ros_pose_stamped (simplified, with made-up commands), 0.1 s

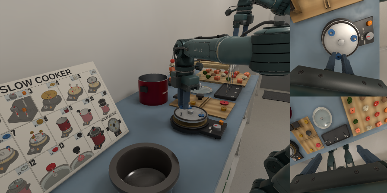R 415 -73 286, 0 0 -100, 0 -100 0, 110. L 421 409 97, -1 1 -100, -94 34 1, 19. Base. Camera 73 949 399, 66 -64 -38, -71 -70 -4
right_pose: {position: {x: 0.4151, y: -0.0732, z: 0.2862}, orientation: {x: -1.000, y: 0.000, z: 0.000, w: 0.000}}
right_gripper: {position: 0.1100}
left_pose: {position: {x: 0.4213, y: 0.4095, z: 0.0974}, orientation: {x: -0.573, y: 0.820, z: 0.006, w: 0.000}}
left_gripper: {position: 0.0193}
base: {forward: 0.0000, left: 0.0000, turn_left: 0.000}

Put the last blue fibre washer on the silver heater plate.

right_pose: {position: {x: 0.4151, y: -0.0731, z: 0.2861}, orientation: {x: -1.000, y: 0.000, z: 0.000, w: 0.000}}
left_pose: {position: {x: 0.4223, y: 0.4137, z: 0.0864}, orientation: {x: -0.573, y: 0.819, z: 0.005, w: 0.006}}
left_gripper: {position: 0.0000}
base: {forward: -0.0002, left: 0.0001, turn_left: 0.000}
